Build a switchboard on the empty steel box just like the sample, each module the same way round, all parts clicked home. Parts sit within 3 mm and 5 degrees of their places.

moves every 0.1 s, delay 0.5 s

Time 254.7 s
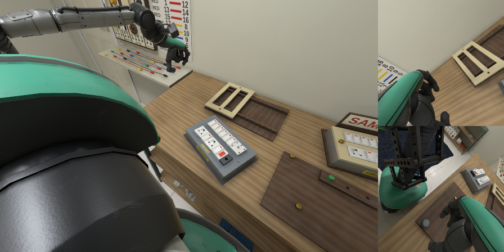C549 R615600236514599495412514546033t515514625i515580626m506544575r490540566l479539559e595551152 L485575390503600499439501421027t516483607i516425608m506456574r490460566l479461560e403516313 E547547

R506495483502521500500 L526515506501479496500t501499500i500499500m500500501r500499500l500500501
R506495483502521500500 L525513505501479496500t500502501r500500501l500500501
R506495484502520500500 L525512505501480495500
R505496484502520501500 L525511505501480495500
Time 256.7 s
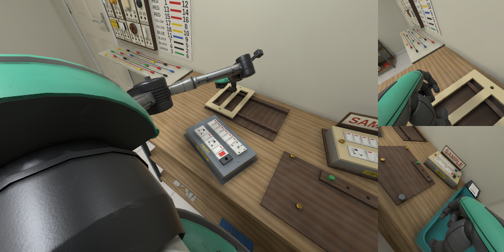C549 R630588207502600497539503592028t515517624i515577625m506544575r490540566l479539560e568498130 L541609403521595523567502426021t516478607i517429607m507456575r490460566l478461560e469564331 E547547

R501498492501508500500e510488521
R500499494500504500500e511493516
hold
R499500497
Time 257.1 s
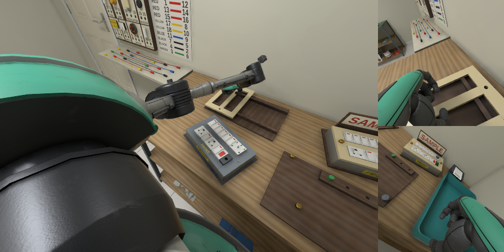C549 R633586202501600498563501577028t515517624i515577625m506544575r490540566l479539560e565487137 L547617405520594526578501437021t516478607i517429607m507456575r490460566l478461560e483564327 E547547

hold
hold
hold
R499500497 L496500497
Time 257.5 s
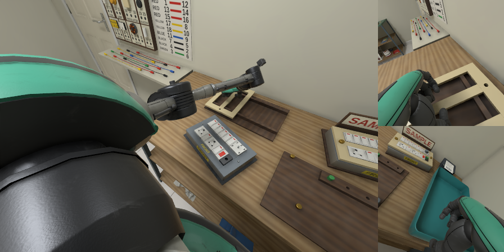C549 R634585199500600499572500569028t515517624i515577625m506544575r490540566l479539560e564481142 L547620405521594526578500438021t516478607i517429607m507456575r490460566l478461560e484564326 E547547

R499500496
hold
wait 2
L497508498501500499500
L497515498
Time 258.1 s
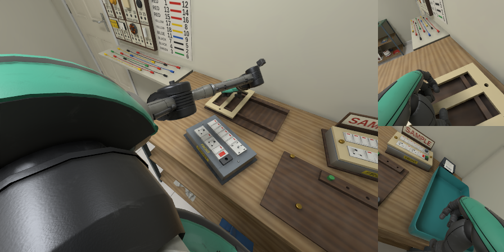C549 R634585199500600499572500569028t515517624i515577625m506544575r490540566l479539560e564481142 L547620405521594526578500438021t516478607i517429607m507456575r490460566l478461560e484564326 E547547

L497517498
L497511497500500499500
L496506497
L496503496
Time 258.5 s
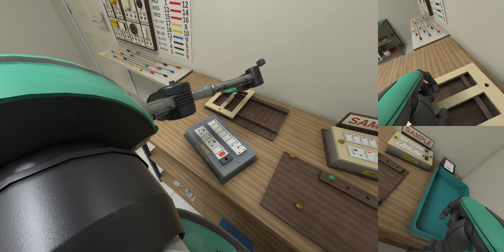C549 R634585199500600499572500569028t515517624i515577625m506544575r490540566l479539560e564481142 L547620405521594526578500438021t516478607i517429607m507456575r490460566l478461560e484564326 E547547

hold
hold
hold
Lt501494500i500505501
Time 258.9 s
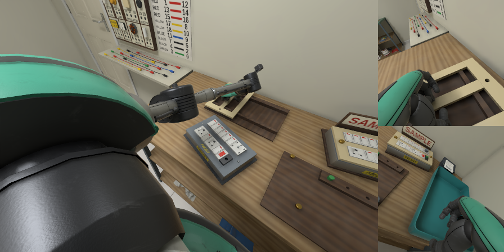C549 R634585199500600499572500569028t515517624i515577625m506544575r490540566l479539560e564481142 L547626405522594527578500437021t516478607i517429607m507456575r490460566l478461560e485566325 E547547

Lt501489500i501511501
Lt501489500i501512501
Li501506500
Lt500503499i501502498
Lt500503498i501504497m500500498r500500499l501500499
Lt500500497i501507496m500500497r500500497l501500497
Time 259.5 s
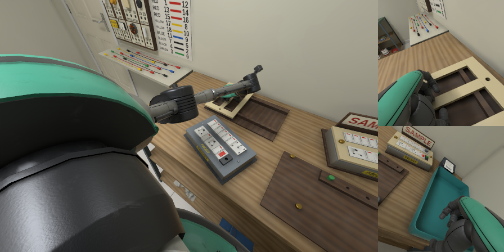C549 R634585199500600499572500569028t515517624i515577625m506544575r490540566l479539560e564481142 L547627405522594527578500437019t517477607i517429607m507456575r490460566l478461560e485566325 E547547

Lt500496497m500500497
L497495497t501494498i501506498m500500497r500500497l501500497
L497488497t501493498i501507498m500500497r500500497l501499497
L497479498m500500497
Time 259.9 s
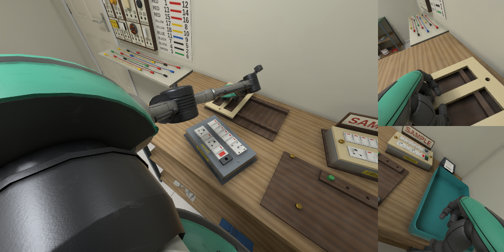C549 R634585199500600499572500569028t515517624i515577625m506544575r490540566l479539560e564481142 L547627405522594527578500437009t517470608i518437609m507456575r490460566l478461560e485566325 E547547

L497472498t500495497m500500497r500500497l500500498
L496471498i502508496m500500497r500499497l500500498
L497477497
L497486497m500500497r500499498l500499498
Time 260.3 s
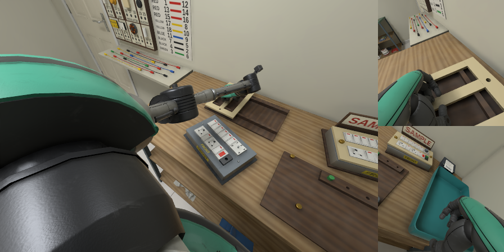C549 R634585199500600499572500569028t515517624i515577625m506544575r490540566l479539560e564481142 L547626405522594527578500437009t518471607i518438608m507456571r490460563l479461556e485566325 E547547

hold
Lm500500497r500499498
hold
Lm500499498r500499499l500499499
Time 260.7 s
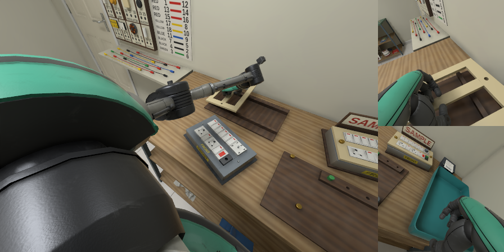C549 R634585199500600499572500569028t515517624i515577625m506544575r490540566l479539560e564481142 L547617405522594527578500437009t518470607i518438609m507456567r490460560l479460554e482564327 E547547

L497497498
L498493497
L497490496500501500500r499499499
L497491495501503500500
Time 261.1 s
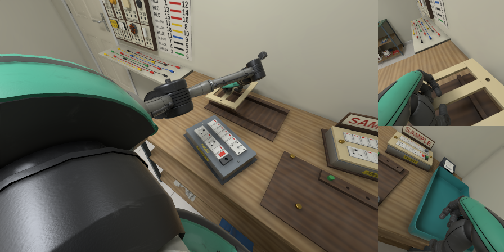C549 R634585199500600499572500569028t515517624i515577625m506544575r490540566l479539560e564481142 L547613405522594527578500438008t518470607i519438609m507456564r490459557l478459552e481563328 E547547

L495495494501504500500
L495498491500505499500e498498502
L494499488500508499500
L492499484500512500500
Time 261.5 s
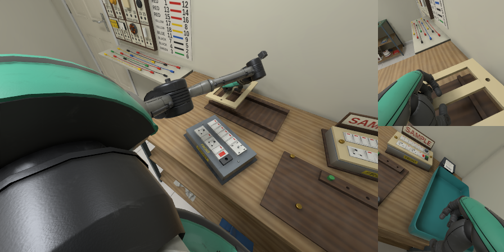C549 R634585199500600499572500569028t515517624i515577625m506544575r490540566l479539560e564481142 L547612405522594527578500438009t518470607i519438609m507455562r490458557l478458551e481563328 E547547

L490500479500516500500
L488499475500519499500
L488499474501520499500
L488500473501521500500
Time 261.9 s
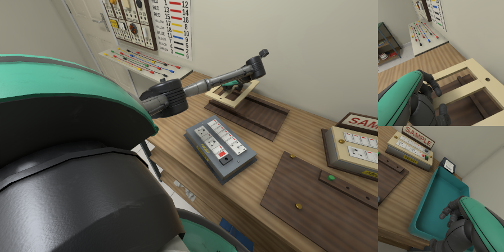C549 R634585199500600499572500569028t515517624i515577625m506544575r490540566l479539560e564481142 L546610403523594526575500433009t518470607i519438609m507455562r489458556l478458551e477564329 E547547

L488500472500521500500
L488500473500521500500
L488499474500521500500
L488500474500521499500
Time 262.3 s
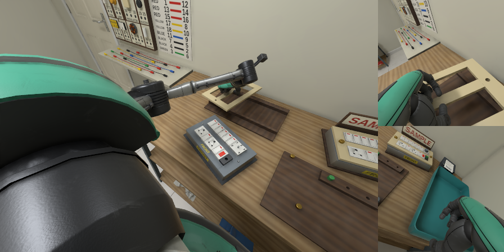C549 R634585199500600499572500569028t515517624i515577625m506544575r490540566l479539560e564481142 L543609394530593520556500417009t518470607i519438609m507455562r489458556l478458551e458566331 E547547

L488499473500520499500e476487499
L488500473501520500500e479485499
L489499474501521500500
L489500474500521499500
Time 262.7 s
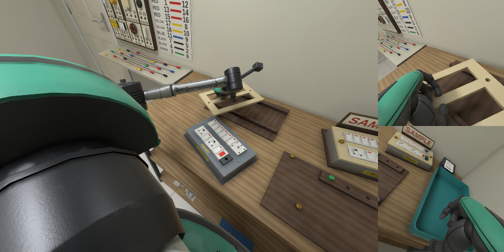C549 R634585199500600499572500569028t515517624i515577625m506544575r490540566l479539560e564481142 L539609383534593512529502404009t518470607i519438609m507455562r489458556l478458551e442563330 E547547

L488500474500521499500
L488500474500520500500
L489499474501520500500
L489499473501521499500
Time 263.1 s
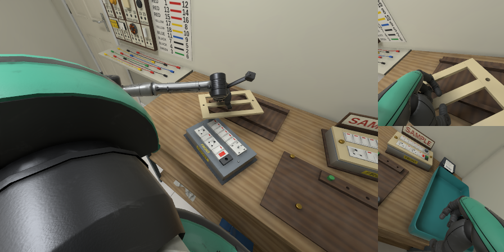C549 R634585199500600499572500569028t515517624i515577625m506544575r490540566l479539560e564481142 L535609373536593504505502400009t518470607i519438609m507455562r489458556l478458551e432558330 E547547

L488500473500521499500
L488500474500520500500
L489500474501520500500
L489500473501521500500
